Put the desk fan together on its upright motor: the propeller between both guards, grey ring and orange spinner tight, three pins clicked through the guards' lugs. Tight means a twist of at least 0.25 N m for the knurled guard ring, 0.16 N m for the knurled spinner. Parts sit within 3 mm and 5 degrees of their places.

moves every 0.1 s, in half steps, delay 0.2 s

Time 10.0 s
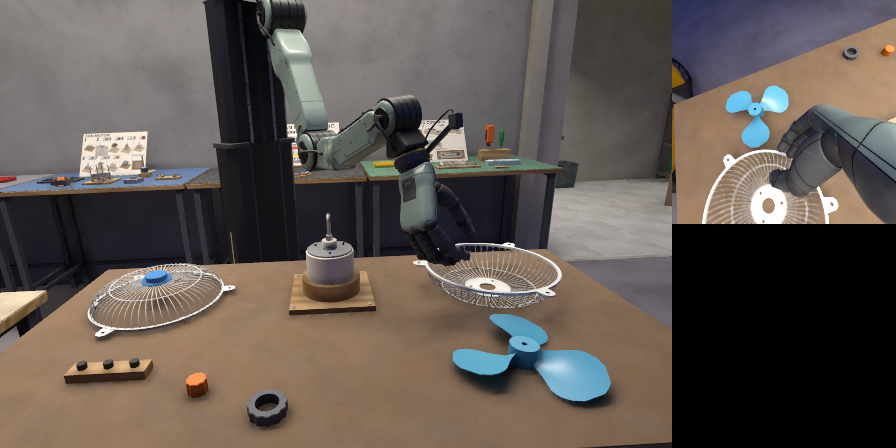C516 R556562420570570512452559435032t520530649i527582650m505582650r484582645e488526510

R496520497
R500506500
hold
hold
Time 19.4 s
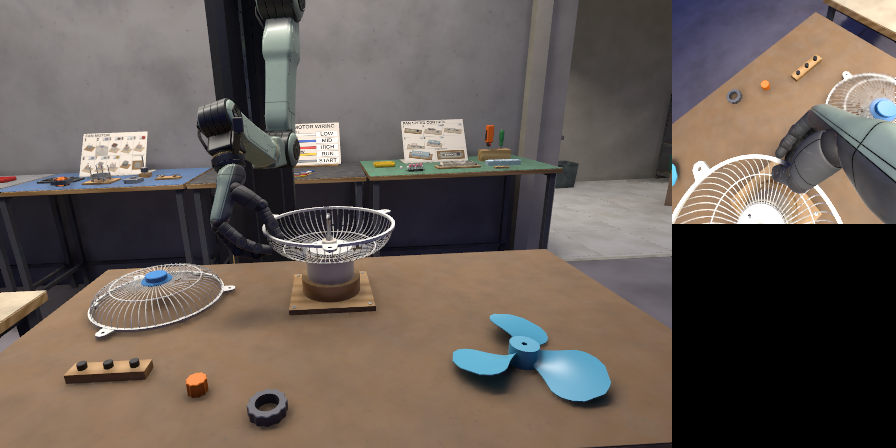C516 R466558426573568489436561454017t519537648i527573649m505573649r484571645e460526531

R500498500t500500501i500501500m500503500r500503500
R496488501t500496500i500505500m500506500r500506500
R491474503t500495500i500506500m500506500
R487460502
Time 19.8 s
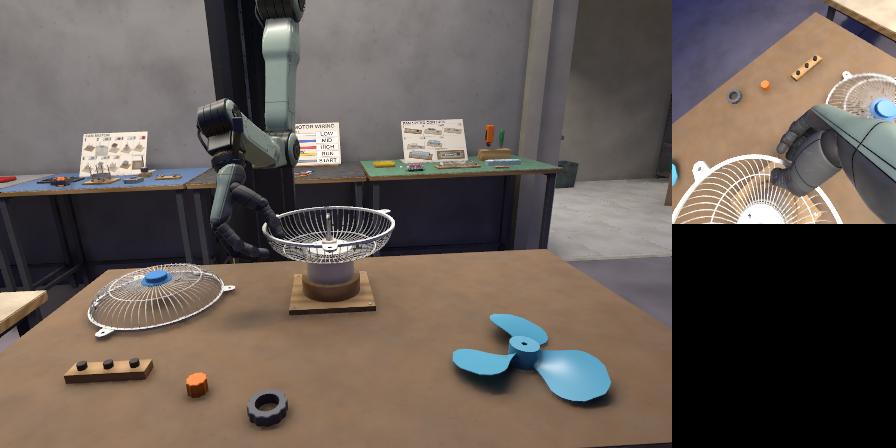C516 R466558426573568489436562454025t519534648i528578650m505577649r484578645e460526531

R484452501
R486458501
R491470503
R496484501
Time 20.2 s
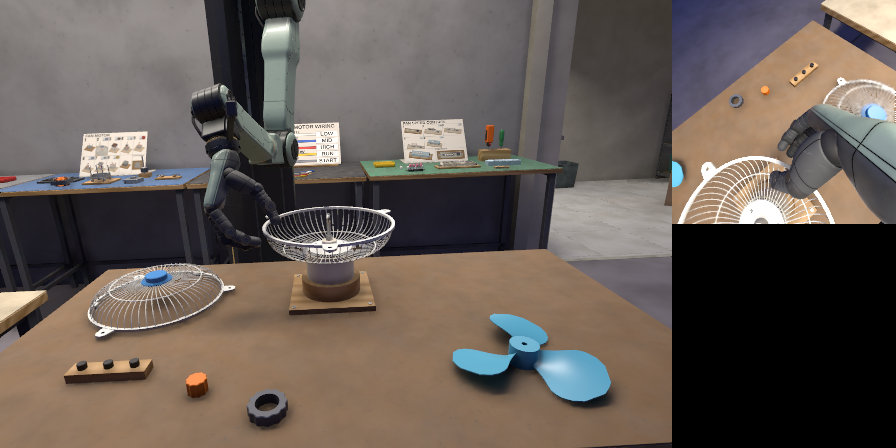C516 R463550426573568489436561454036t519529648i528584650m505584649r484584645e458525529

hold
hold
hold
Rt500499501i500502501
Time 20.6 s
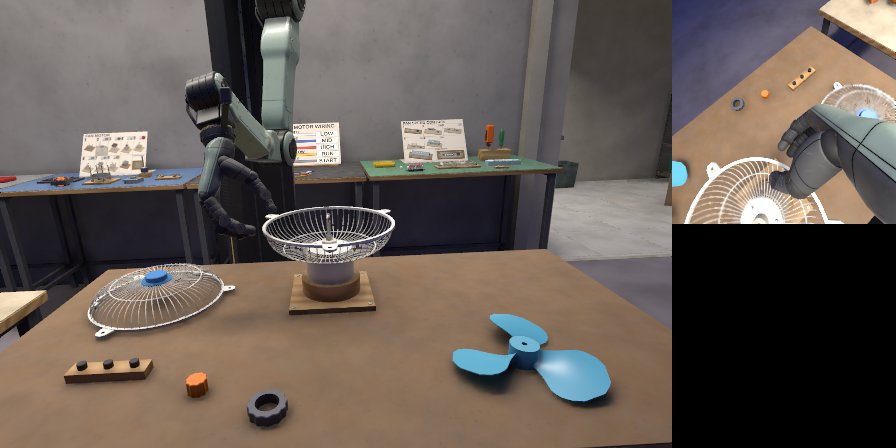C516 R462546427573568489436561454036t519529648i528584650m505584649r484584645e458525527

Rt500490502i500512503m500507502r500494497
Rt500476503i501522503m501521503r501475482
Rt501469500i503532499m502532501r502468462
Rt501471496i503528496m502532498r503474447
Rt500482496r501492459
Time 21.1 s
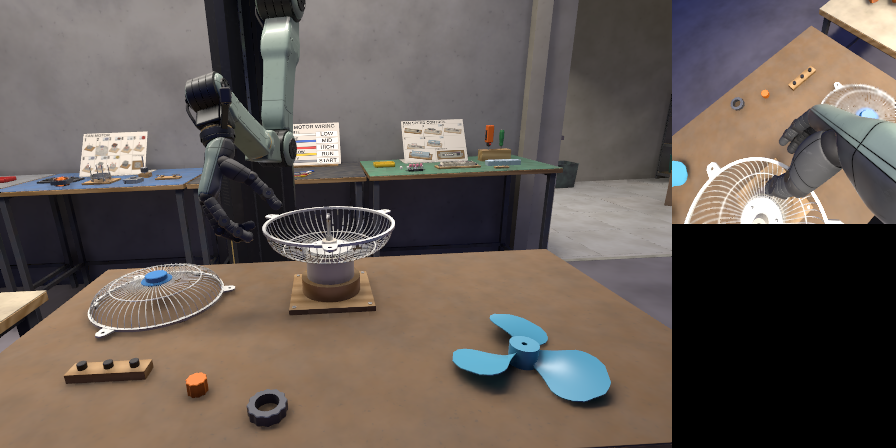C516 R462546427573568489436561454072t519510652i528603653m506599652r484564632e458525527

Rr501498481
Rr500500493
Rm501501500r500500496
hold
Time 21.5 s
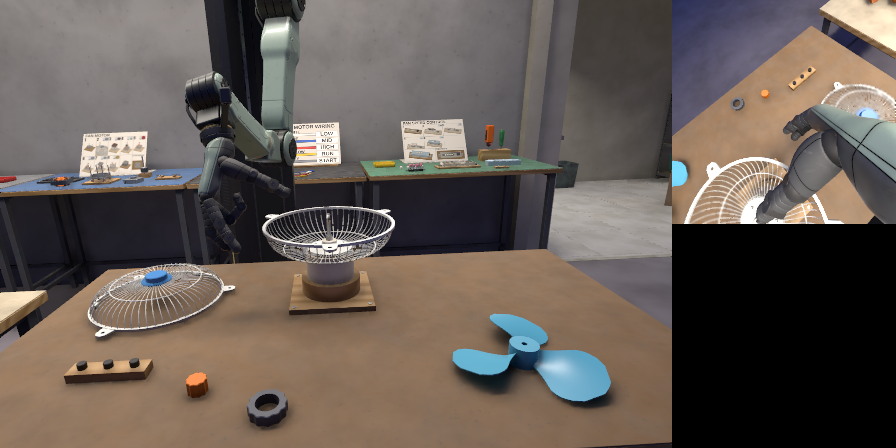C516 R462546427573568489436561454115t519487647i531625649m508625650r487548584e458525527

R500500498t500507501i500494501m500497500
R502500488499496504500t500511501i500491501m500494500
R506502477499490508500t500512501i500489501m500491500
R509504459498482514500t500511500i500490500m500490500
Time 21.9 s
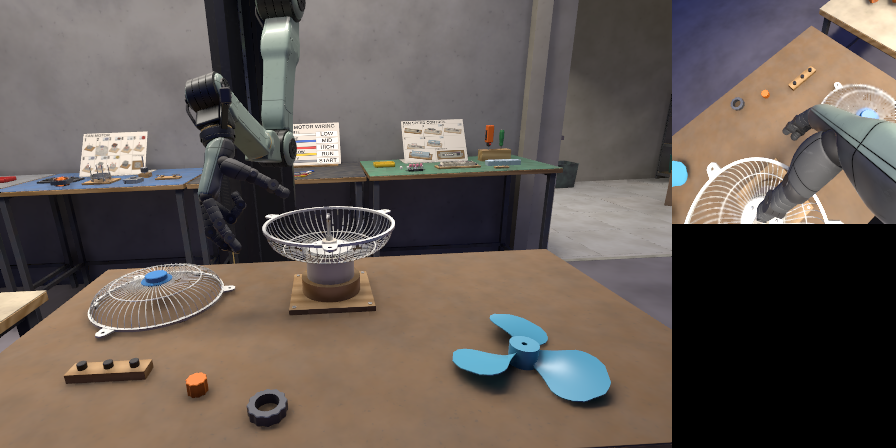C516 R462546426573568490436561454112t519492648i531621650m508623650r486548580e458525527

R510504443499476518500t500510500i500490500m500489500
R511506437498474520500t500510500i500490500m500489500
R514506435496474522500i500490500m500490500
R514504435494476521500t500505500i500496500m500490500
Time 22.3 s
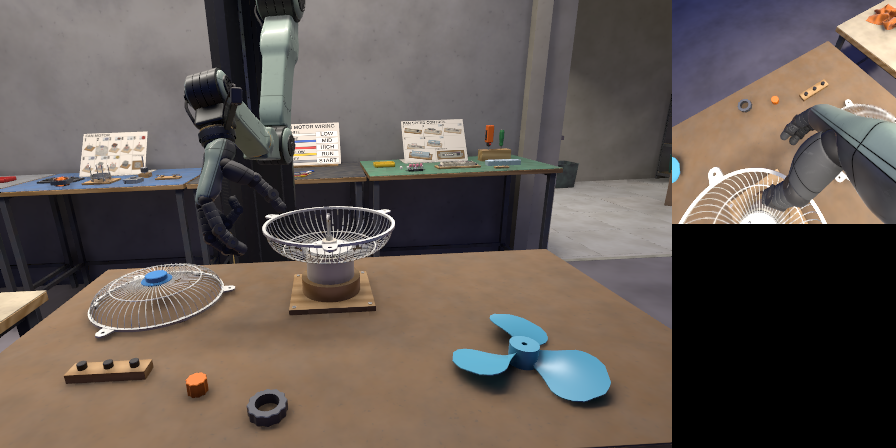C516 R464547418567574498437555445087t519505649i531609650m508612650r486548580e457522518

R513504437494476521500t500503500i500496500m500495500
R513506437494476521500t500503500m500496500
R514508435492476523500t500503500i500497500r500500499
R516510436492476523500t500499500i500499500m500499500
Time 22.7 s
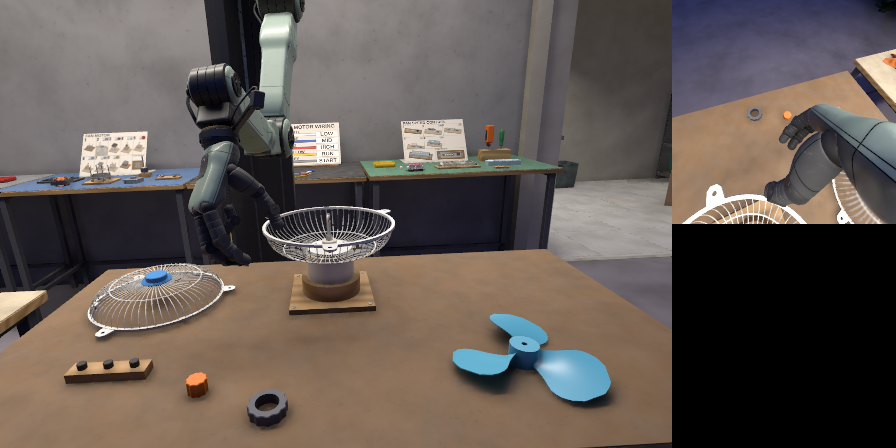C516 R466549403552585509443542430068t519512649i531599650m508600650r486548580e459516505

R516510436492476523500t500501500m500499500
R516512436490476523500
R516514436488476522500
R514514435488478522500
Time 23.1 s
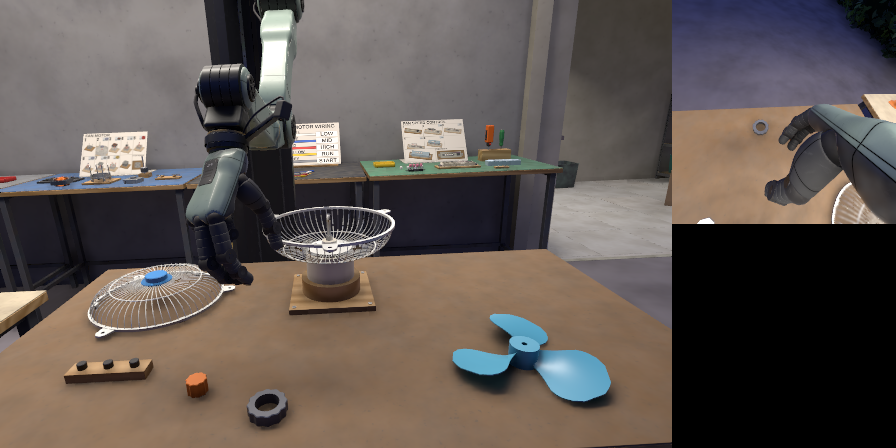C516 R469552388535593513452530418065t519514649i531598650m508598650r486548579e462509494

R514514433486478522500
R516516434486478522500
R516518436484478520500
R515516440484480520500
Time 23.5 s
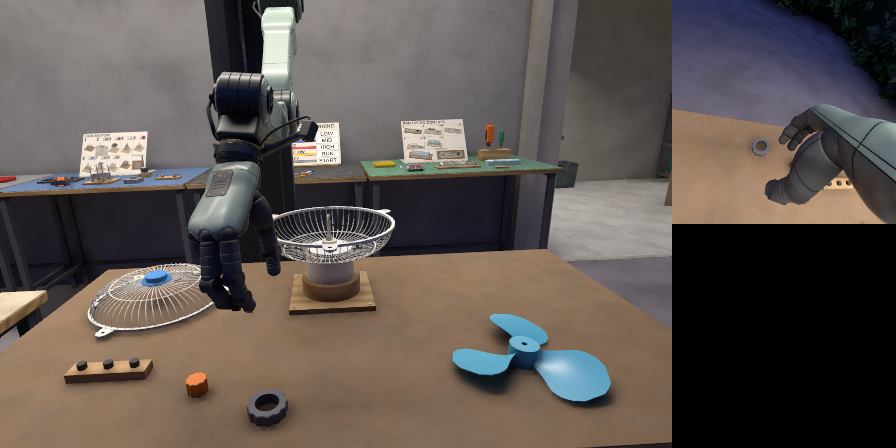C516 R471555374516598510464516408064t519515649i531598650m508597650r486548579e466501484

R512514447485482518500
R509510461488488512500
R504506476493494507500
hold
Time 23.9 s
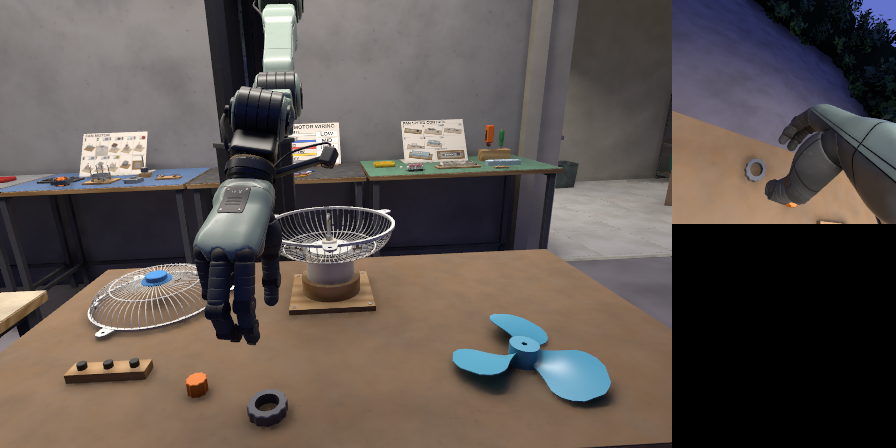C516 R474559361502600503477503403064t519515649i531598650m508597650r486548579e469492476

hold
R500502500498500500500
hold
R500502500
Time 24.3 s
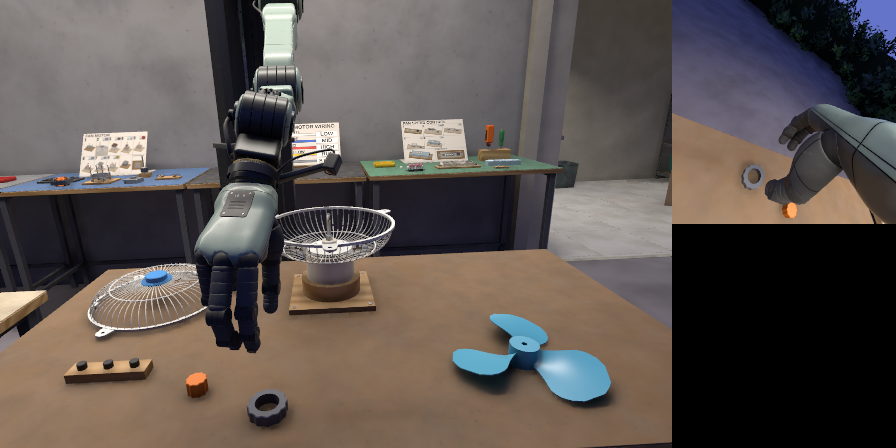C516 R474559359500600501479501402064t519515649i531598650m508597650r486548579e470489474

R500512500e500516502
R500528502e500532502
R500542502e500540502
R500550498e500538498
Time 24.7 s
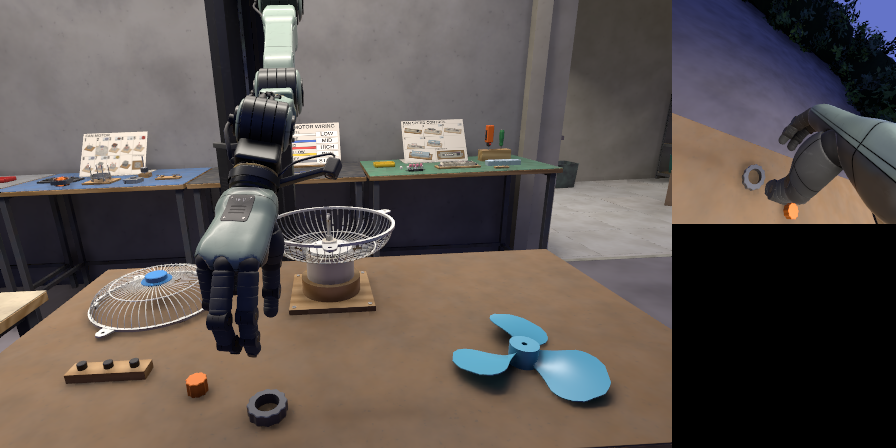C516 R474561358500600500479500402064t519515649i531598650m508597650r486548579e470490474

R500550498e500540498
R500544500e500544500
R500540500e500544502
R500536502e500546502
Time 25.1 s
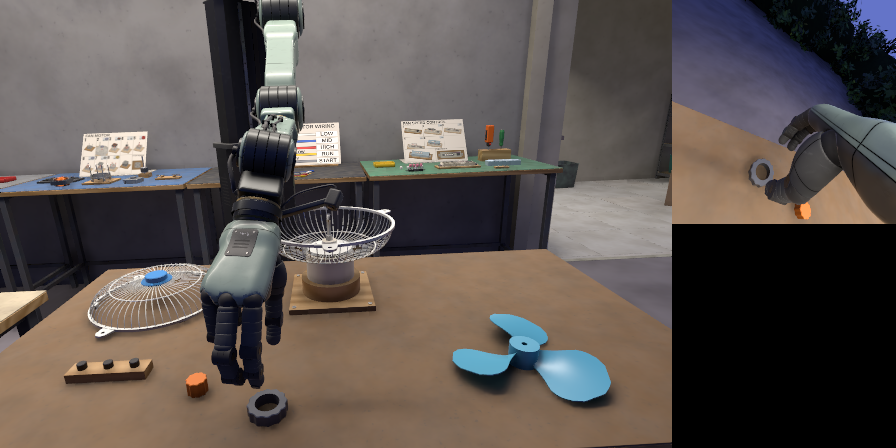C516 R474572358500600500479500402064t519515649i531598650m508597650r486548579e470499473

R500526500e499544504
R500512500
hold
hold
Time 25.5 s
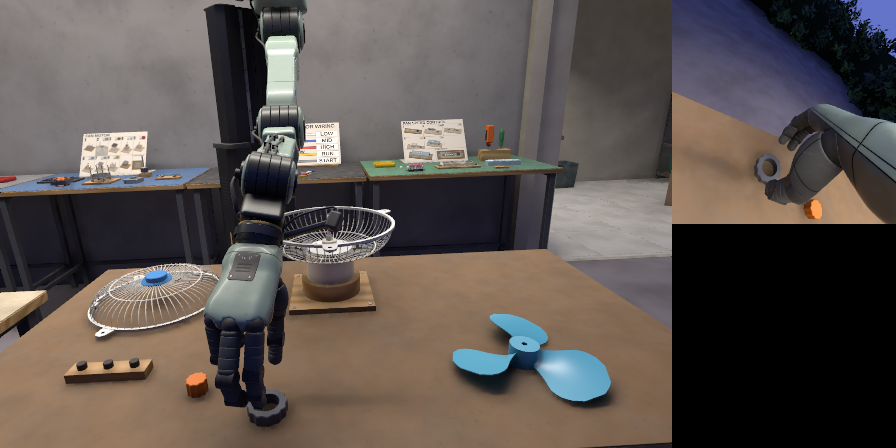C516 R474579358500600500479500402064t519515649i531598650m508597650r486548579e470509474

hold
hold
R500514500
R500528502
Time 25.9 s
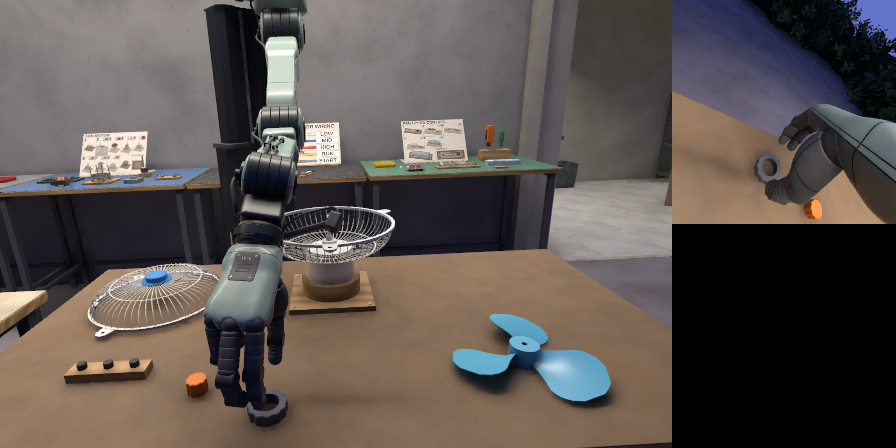C516 R474579359500600500479500402064t519515649i531598650m508597650r486548579e470509474

R500538502
R500542500t500501500i500498500m500498500
R500534500t500505500i500495500m500495500
R500524502i500495500m500495500
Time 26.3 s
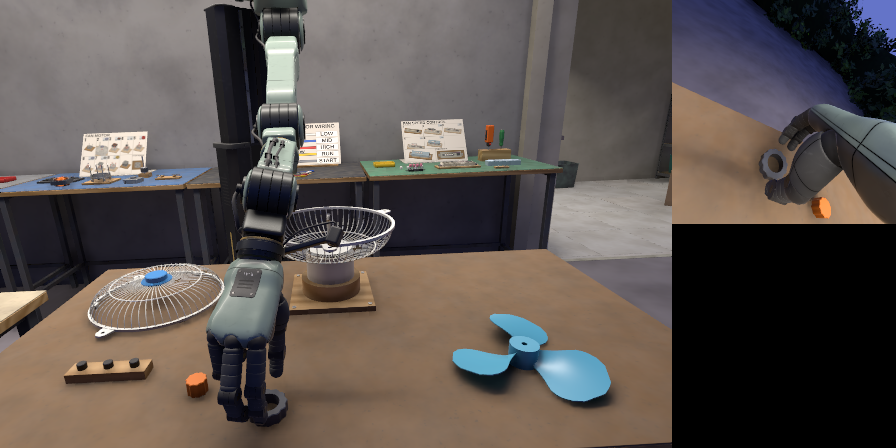C516 R474586359500600500479500402064t519515649i531598650m508597650r486548579e470508473

R500512500t500504500i500495500m500495500
Rt500504500i500495500m500495500
Rt500504500i500495500m500495500
Rt500504500i500495500m500495500
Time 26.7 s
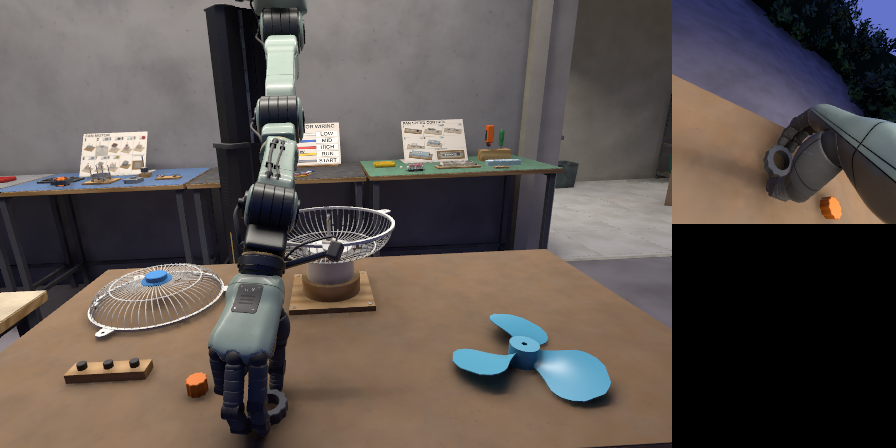C516 R474590359500600500479500402053t520519649i531592650m508591650r486548579e470504470

Rt500504500i500494500m500495500
Rt500500499i500494500m500495500
Rt500505499i500498499m500499499
Rt501513498i499496498m500496498r500500497
R500502502t501521497i499493498m500494497r500500496
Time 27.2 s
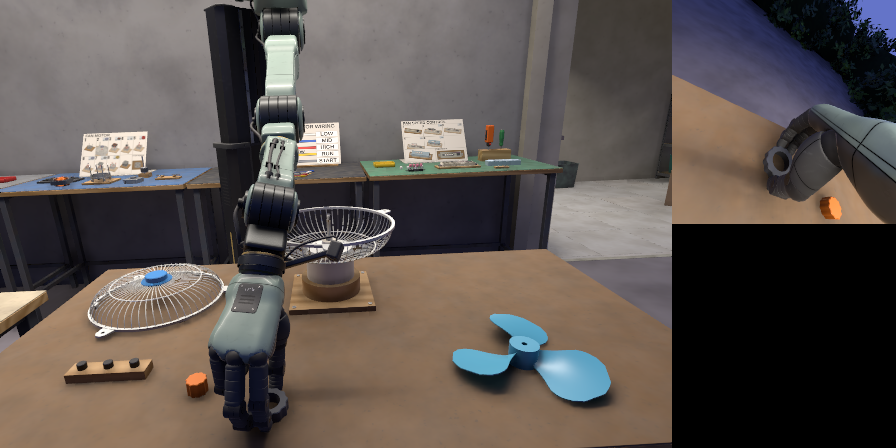C516 R474590358500600500479500402046t519521649i531587651m508585650r486548579e470504470

R500492502t502521497i499491499m500492498
R500482502i499490499m500491498r500500497
R503472509500498500500i499489498r500500497
R505464517t501518496r500501497
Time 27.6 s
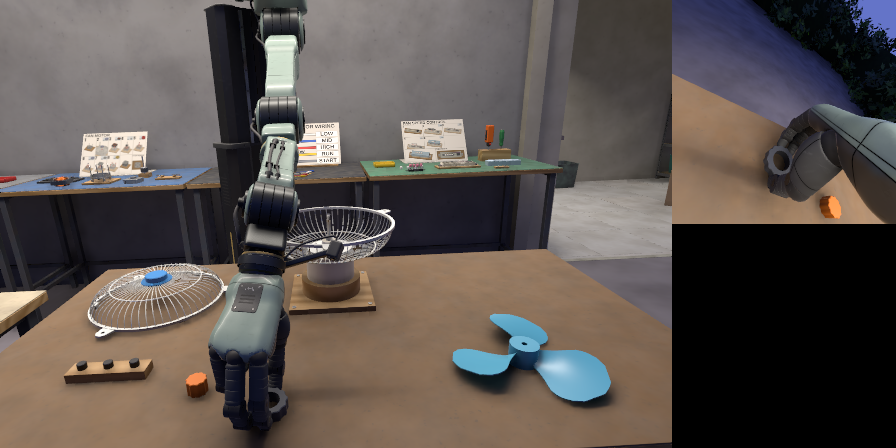C516 R474589359500600500479500402044t520524649i531587650m508585649r486548576e470505471

R506464521500496500500r500501497
R506464523500496500500
R507460530500494500500i499490498r500501497
R509454538502494500500
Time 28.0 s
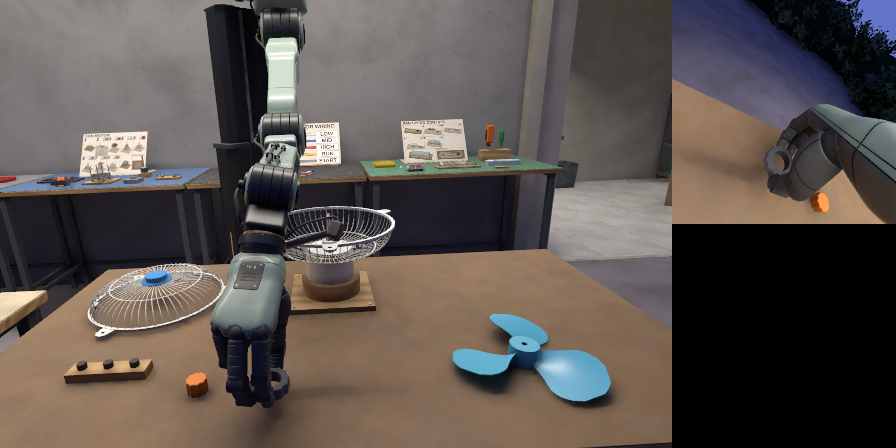C516 R475582362500600500480500402043t520523649i531586650m508585650r486549572e470514478

R510448545502494500500
R513442551500492500500r500501498
R516436558502490500500
R517430564502488500500
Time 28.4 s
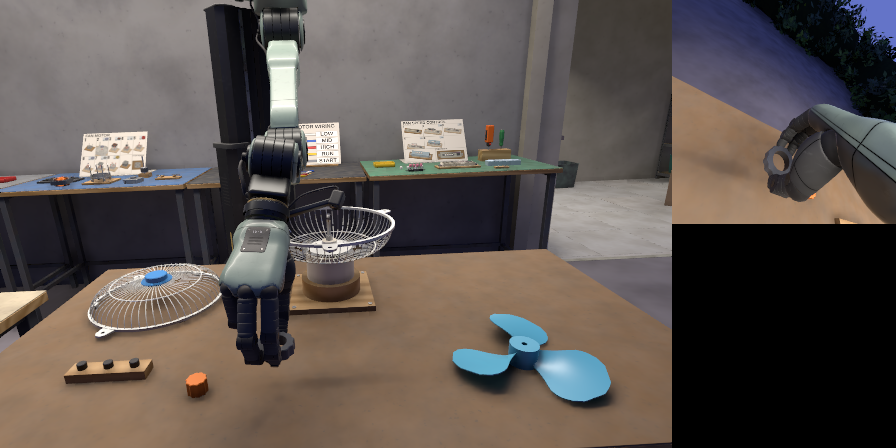C516 R476572370500600499484499401043t519523648i531586650m508585650r486550569e470523486

R517424566502488498500
R518424570504488499500
R519424573504488501500
R520436579502486500500
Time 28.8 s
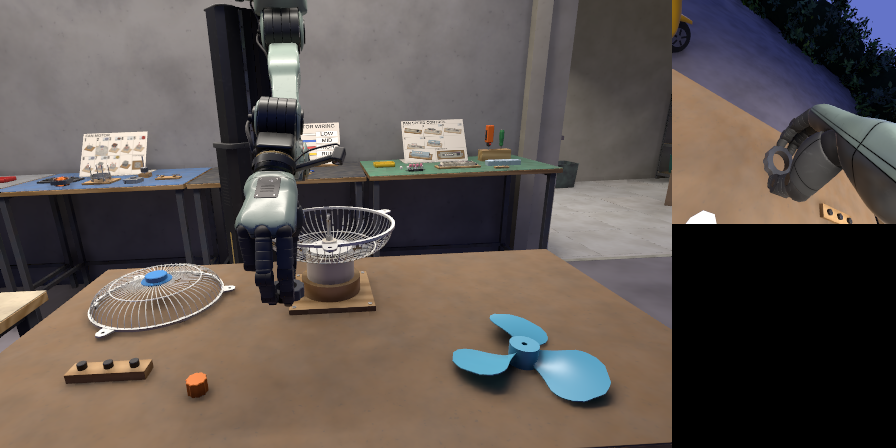C516 R480557384500600498493498400043t519523648i531586650m508585650r486551567e470530495

R522454589502486500500
R523470598504484501500
R526482602504482499500
R526490604504482499500
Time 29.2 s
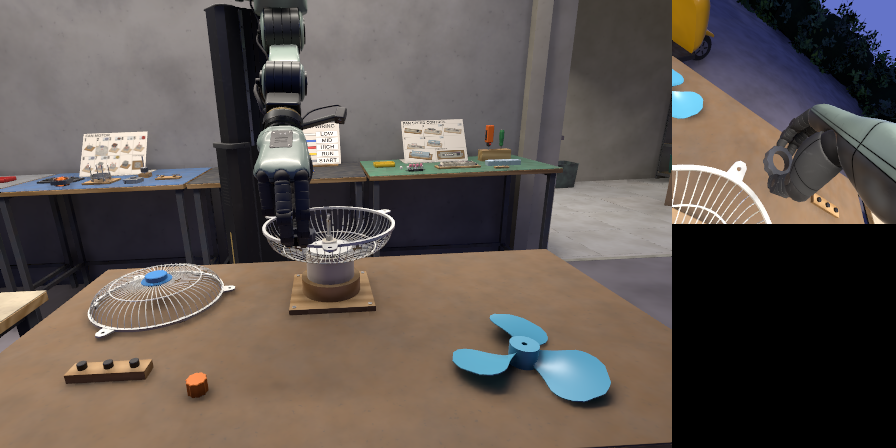C516 R484543402500600498502498400043t519523648i531586650m508585650r486551567e470535503

R526492604504484501500
R526494604504484501500
R526498602504482499500
R522516583502486498500
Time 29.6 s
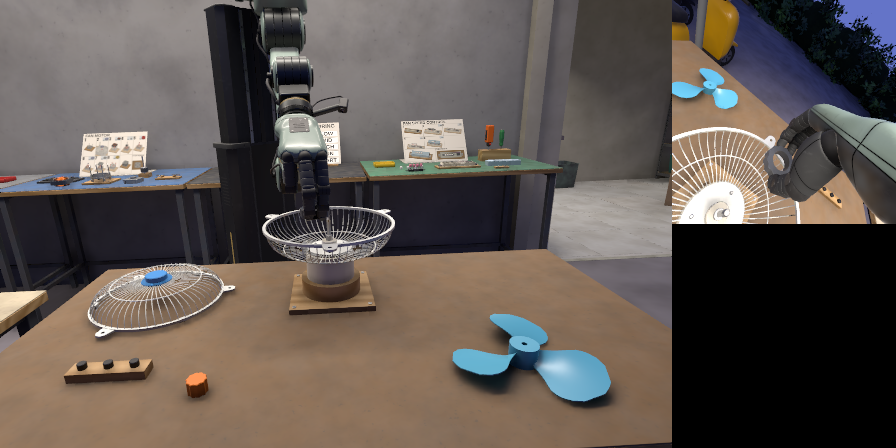C516 R489540425500600499515499401043t519523648i531586650m508585650r486551567e470542517

R513542551502490500500
R506560523
R503564507
R500554500
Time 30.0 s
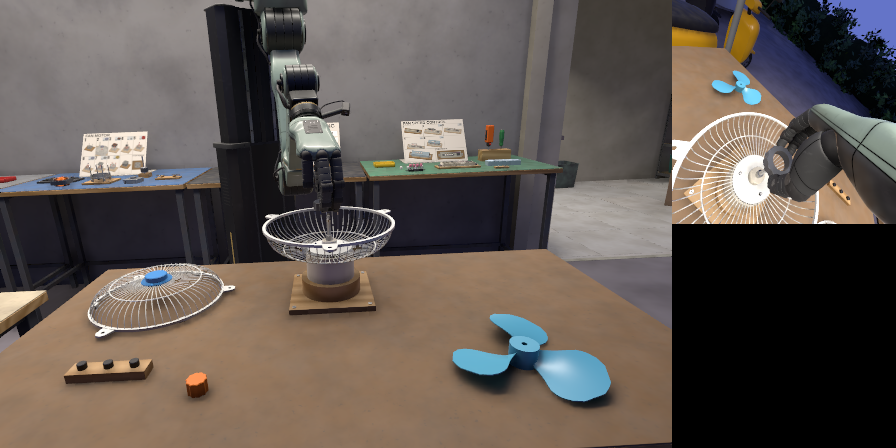C516 R494544443500600499525499403043t519523648i531586650m508585650r486551567e469546532

R500536500
R500520500
hold
R500502500
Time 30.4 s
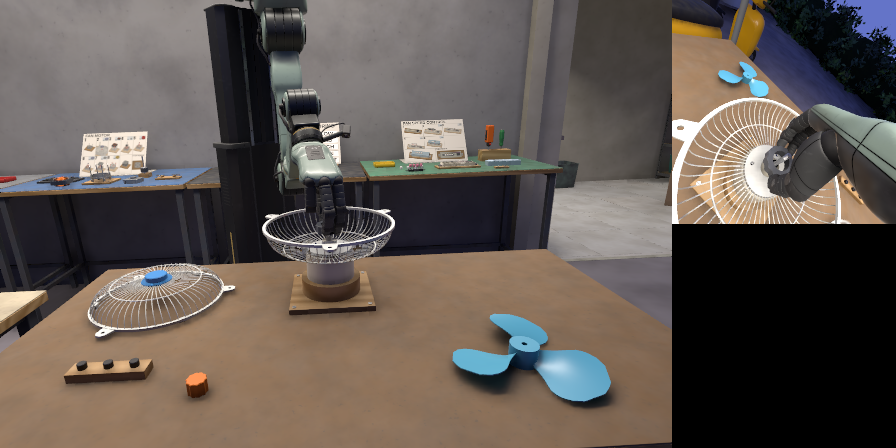C516 R494555443500600500526500403043t519523648i531586650m508585650r486551567e467548540

hold
hold
Rt502519496r500501500
hold
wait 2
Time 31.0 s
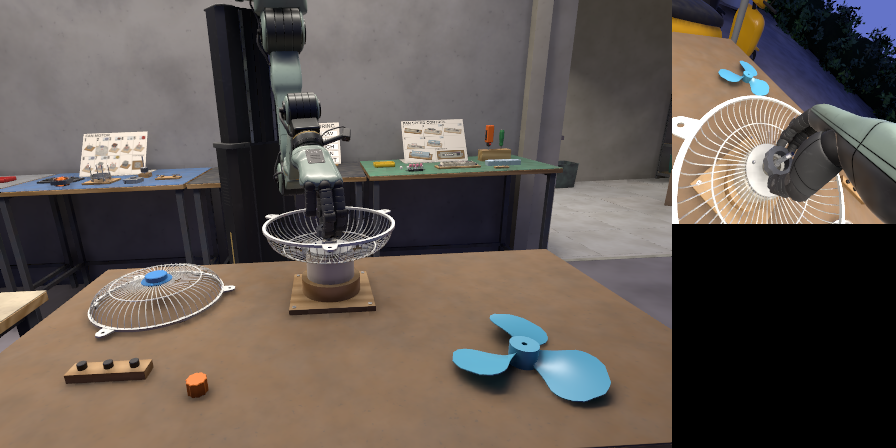C516 R494556443500600500526500403043t520523648i531586650m508585650r486552567e467548540

hold
R500502498
R500506498
R500508498
R500508500
R500510500
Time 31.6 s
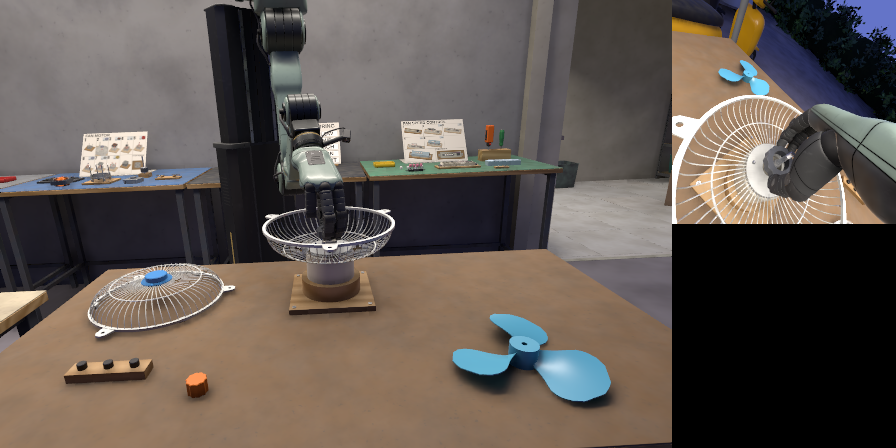C516 R494557443500600500526500403043t520523648i531586650m508585650r486552567e467548541

R500512500
R500512502
R500510502
R500510500
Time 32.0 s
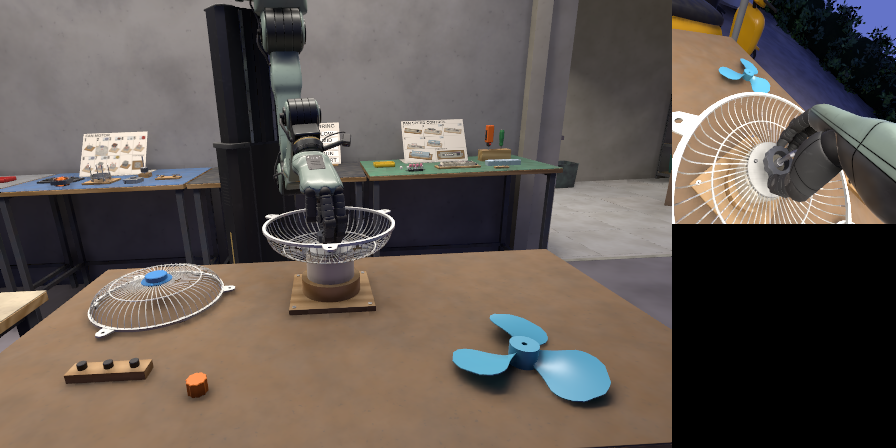C516 R494560443500600500526500403043t520523648i531586650m508585650r486552567e467548542

R500508500
R502506502
R502500500
hold
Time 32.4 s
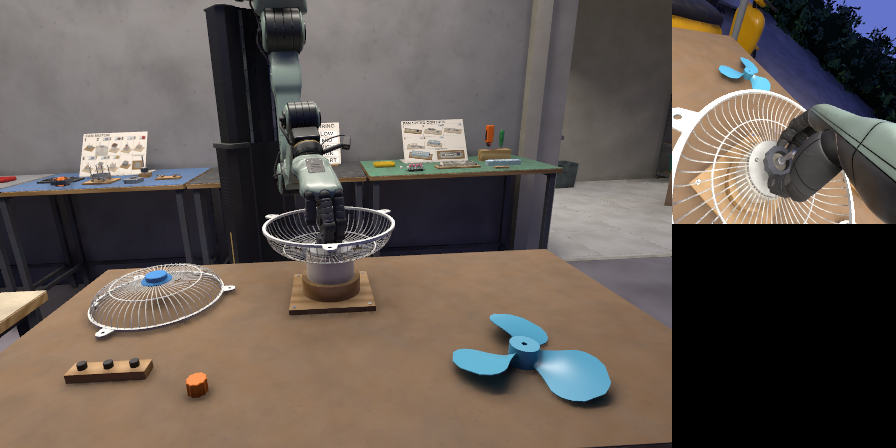C516 R494561443500600500526500403043t520523648i531586650m508585650r486552567e467548543

hold
hold
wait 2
R502500502500516500500t503520496m499491497
R500500502500532500500
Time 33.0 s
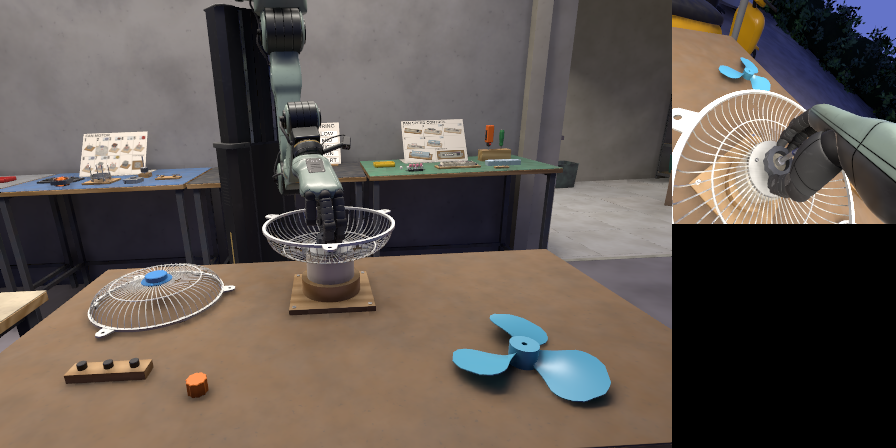C516 R494561443500600500526500403043t519523648i531586650m508585650r486552567e467548543

R500500502500538500500
R502500502500538500500
R502500500500538500500
R500500500500538500500
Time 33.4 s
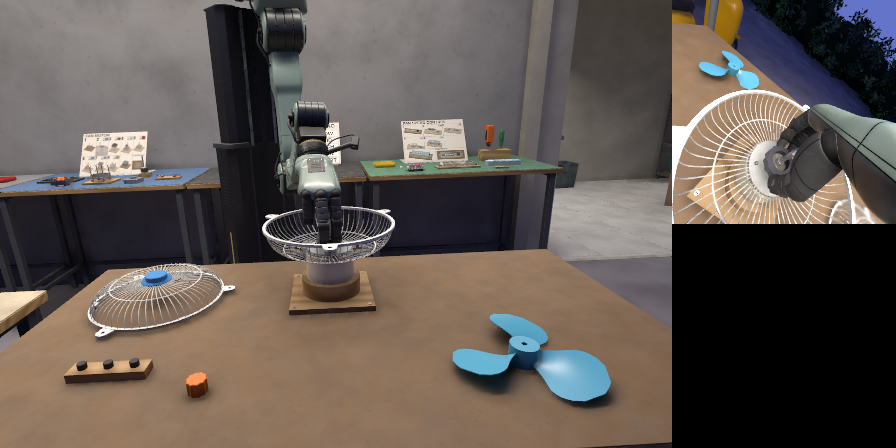C516 R494561443500600500507500400043t520523648i531587650m507585650r486552567e467548544

R500500500500538500500
R502500500502536500500t502515498i499492499m500493498
R502500500502522500500t501505499i500497499m500498499
R502500500500508500500t500499500i500501500m500501500
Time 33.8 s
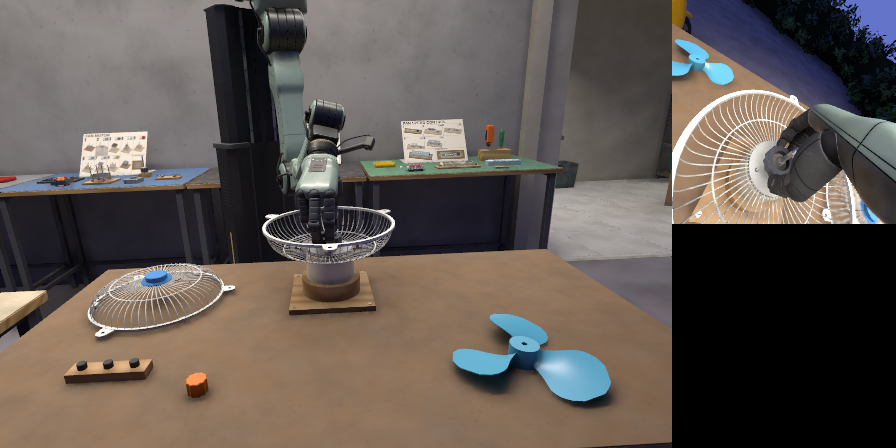C516 R494561443500600499478500402043t520523648i531586650m507585650r486552567e469548542

hold
R500500500i500501500
Rt500499500i500501500m500501500
Rt501497500i500503500m500503500
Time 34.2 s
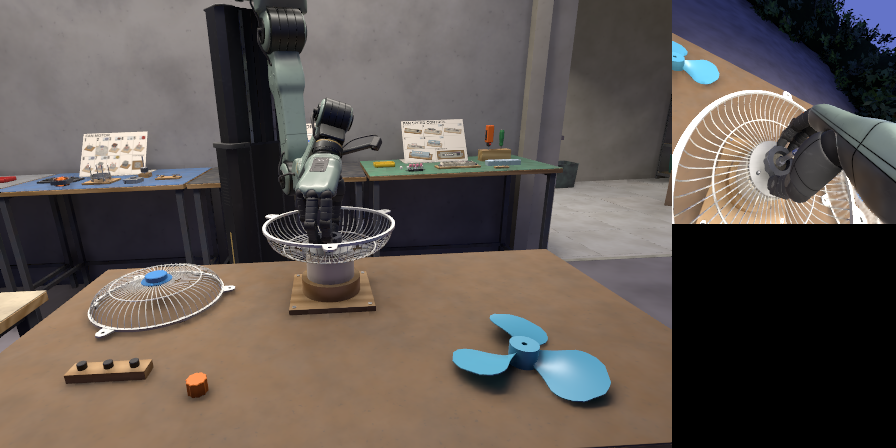C516 R494561443500600500468500405046t519522648i531588650m507586650r486552567e470548541

Rt501494500i500506500m500509500r500498503
Rm500507500r500497507
Rt500499500r500497508
R496500499m501501500r500499507
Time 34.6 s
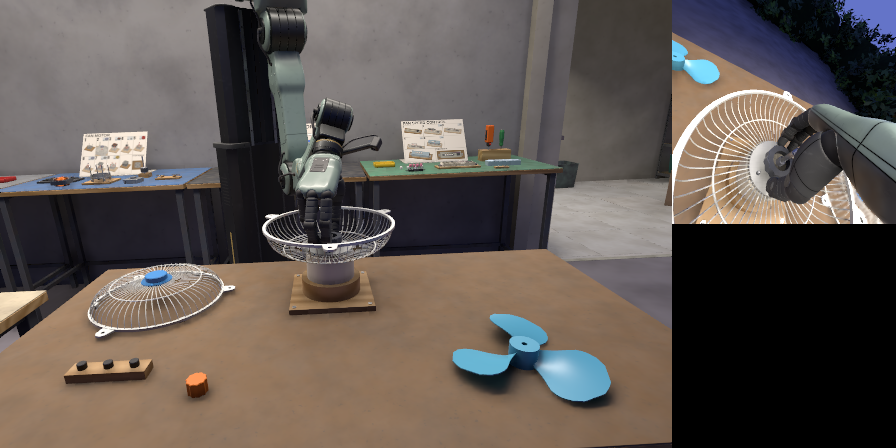C516 R494561443500600500468500405057t520517648i531593650m507593650r486551569e470548541

R473500491r500500505
R456502486500498500500
R486502489500496500500r500500502
R528500493t499503500
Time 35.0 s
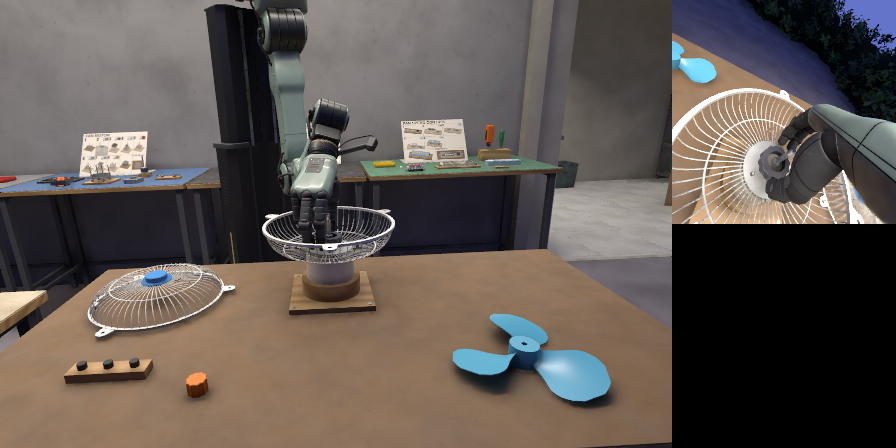C516 R490561442500600500468500405061t520515649i531595650m508595650r486549578e470548541

R549500488500498502500t501504500
R549500487500498500500
R536500513500498500500t505508501
R519500542500496500500t504508500
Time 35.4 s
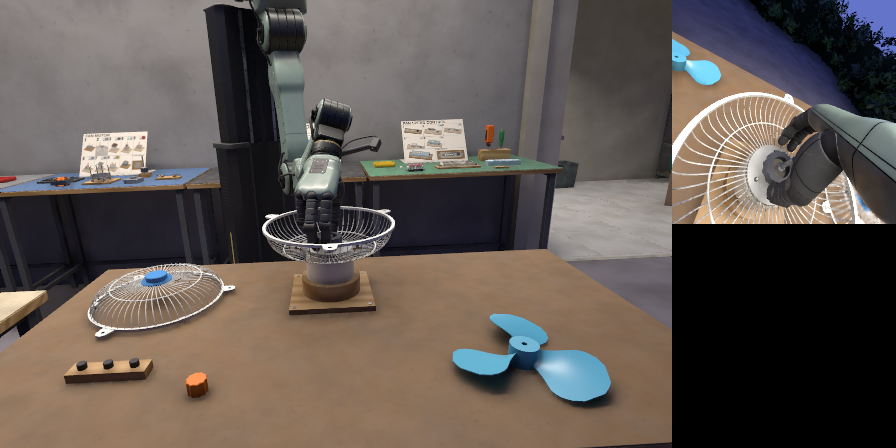C516 R495561440500600500471500404064t516512648i531595650m508595650r486549580e471548539

R491500541t501502500
R465498524500498498500t499499500
R454502518t499498500m499492499
R453502514502498500500t499498500m499492499
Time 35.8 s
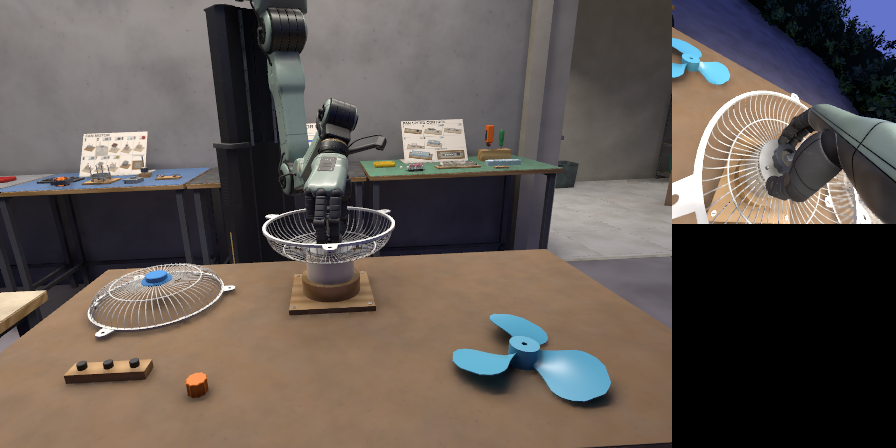C516 R497561446500600500473500404060t520520649i531597650m509602651r486549580e470548543

R462502483i498492500
R478500453500498500500i498491500m499500500
R511500459500496500500i499497500m500501500
R540502483i500501500
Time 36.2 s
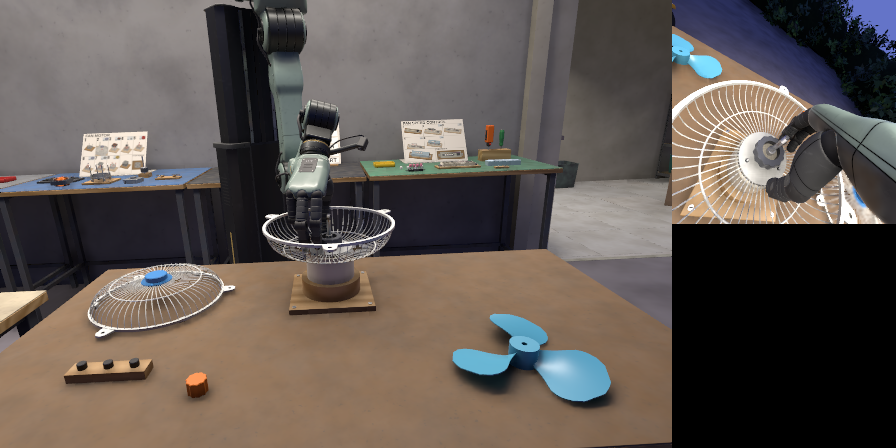C516 R488561444501600500475500403057t519518649i531595650m508593650r486549580e468549545

R550500491500498502500t502501500
R548498492498498502500t505504500m500501500
R534500516498498500500t506507500
R515502541t504506500
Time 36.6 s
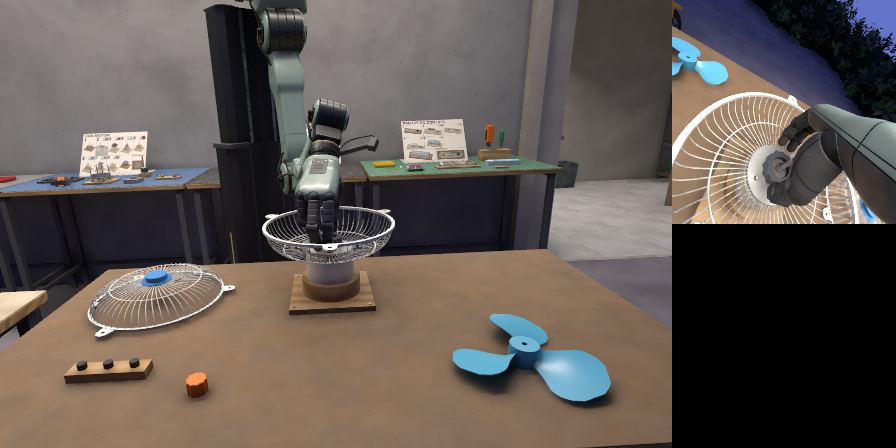C516 R494561440500600501477501403063t515512648i530594650m508594650r486549580e470548539

R489500541500496498500t501501500
R465498524t499499500
R452502516500498500500m500493499
R451502512m500491499
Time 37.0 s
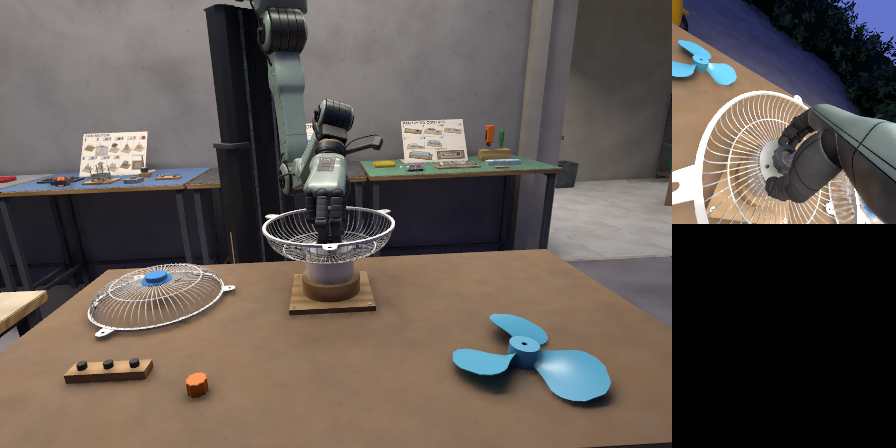C516 R498561446500600500479500402060t521519649i530594650m509601651r486549580e469548544

R463502481502498500500i499491499
R483502450502496500500i499490499m499500500
R513500460i500497500m500502500
R539500485500498502500i500501500
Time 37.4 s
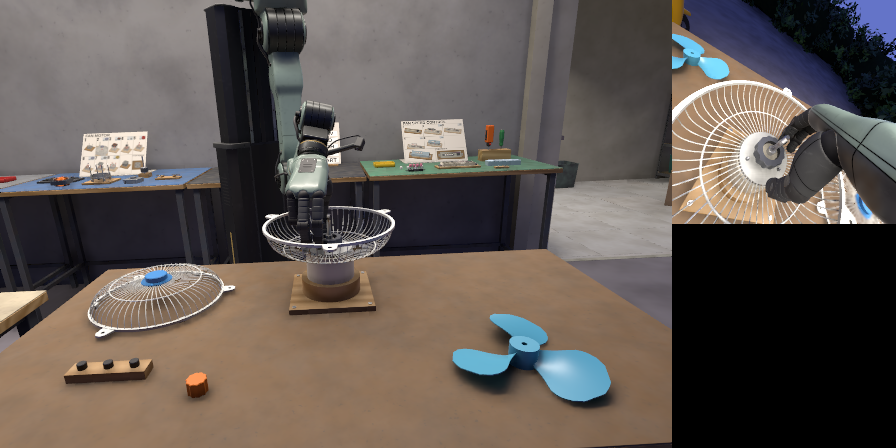C516 R488561444501600500481500402057t520518649i531594650m508593650r486549580e467549546

R550500495
R548498494498498500500t504505500i500502500
R533500518t505507500
R513502543500498500500t503507500
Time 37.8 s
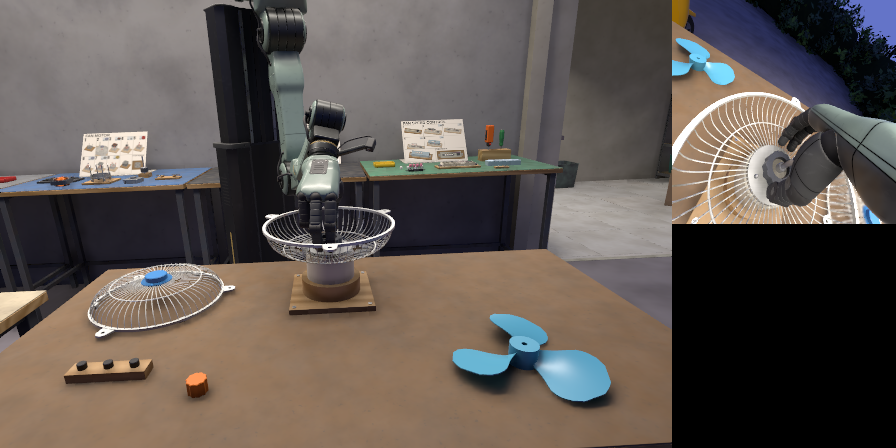C516 R496561440500600500483500401063t517513648i531594649m508595650r486549580e470548540

R485500540500496500500t501502500
R464498522500496498500t499499500
R451500513m499492499
R450502507502498500500i499495500m499491499
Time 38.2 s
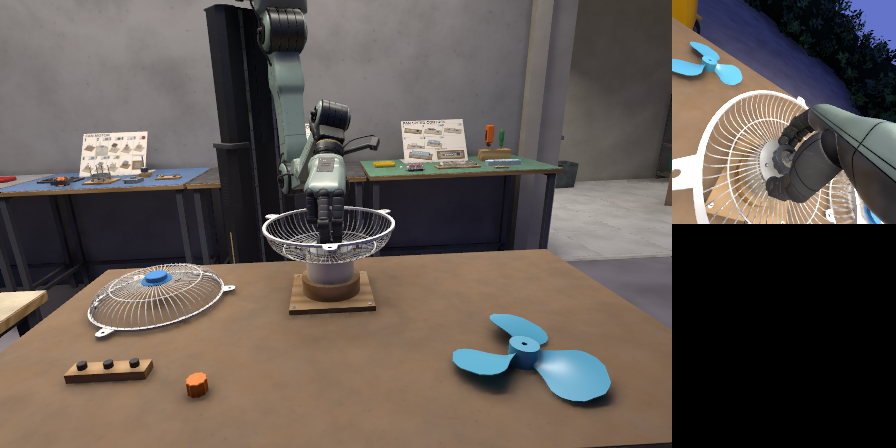C516 R496561446500600499486499401061t521519648i531597650m509602651r486549580e469548545

R465502478i499491500
R485500450500498500500i499491500m499500500
R515500460500498500500i500497500m500502500
R541502487500498502500i500501500
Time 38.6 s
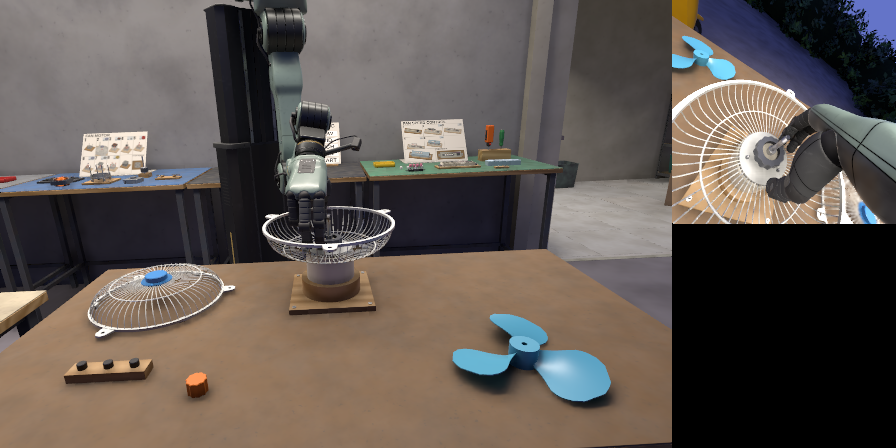C516 R488562445501600500487500401057t520518648i531595650m508593650r486549580e467549546

R551500499
R549498499498498500500t505505501
R533500518498496500500t506507501i500501500
R508502544t504506500
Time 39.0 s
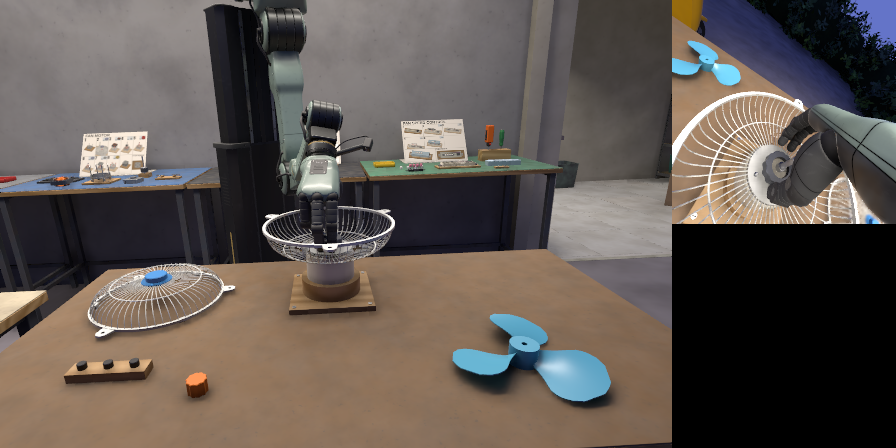C516 R496561440500600500489500401062t517513648i531594650m508595650r486549580e469548540

R483500540500498498500t501501500
R462498520500496498500t499499500
R450502509m499493499
R448502505502498500500i499495500m499491499
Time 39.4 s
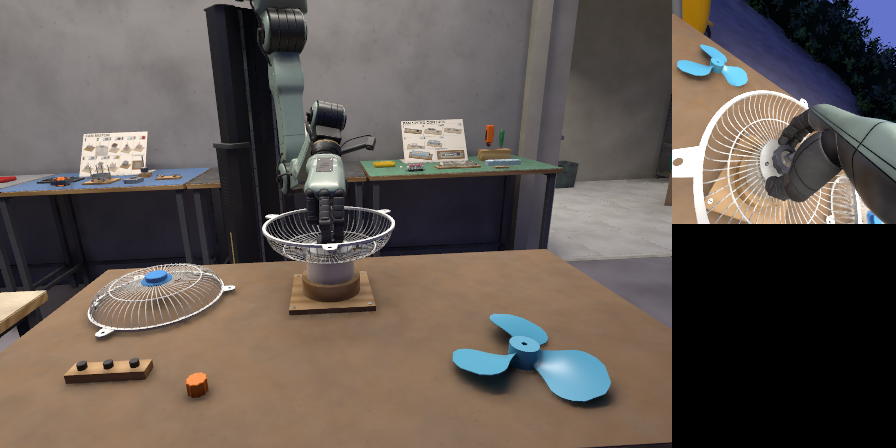C516 R496561446500600499492499400061t521519649i531596650m509602651r486549580e468549545

R466502476i499491500
R489502449502498500500i499490500m501500500
R519500463i500497500m500502500
R540500491500498502500i500501500m500502500
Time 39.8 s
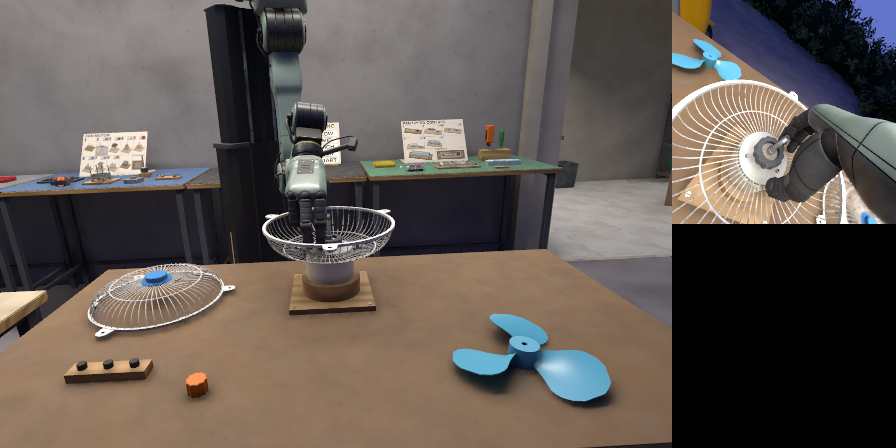C516 R488562443501600500494500400057t520518649i531594650m508593650r486549580e467549546

R551500501i500502500
R549498501498498500500
R531498522498496500500t505506500
R508502544t503506499
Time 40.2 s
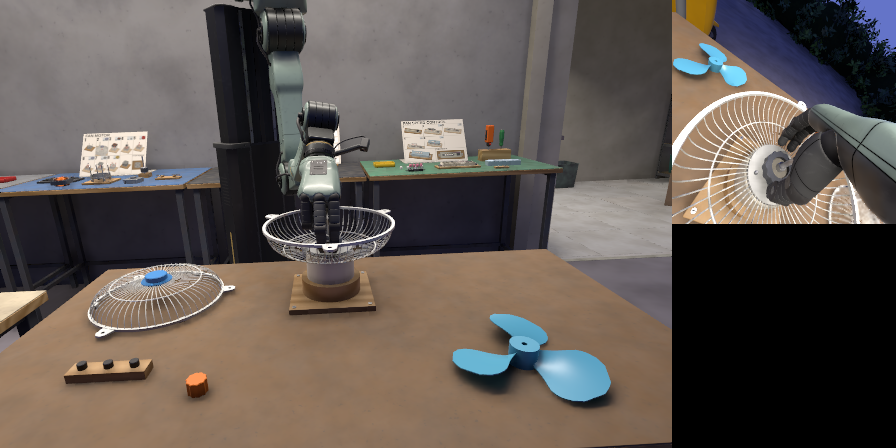C516 R496562441500600501496501400062t517513649i531594650m508595650r486549580e469548541

R481502537500498498500t501502500
R461500515500498498500t499499500
R450502507502498500500m499492499
R449502501502498500500m499491499
